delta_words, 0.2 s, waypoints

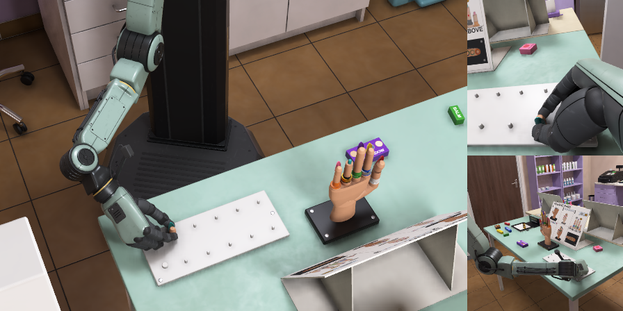R -125 1534 954, 69 71 14, 21 0 -98, 2, tips 20 39 148, 21 69 150, 8 52 87, -13 49 78. Base. Camera 1562, 1 79 61, 100 -1 0

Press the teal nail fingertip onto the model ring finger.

R left 1 up 1 close 1t501511497i502487496m500500496r500500497 B500500500
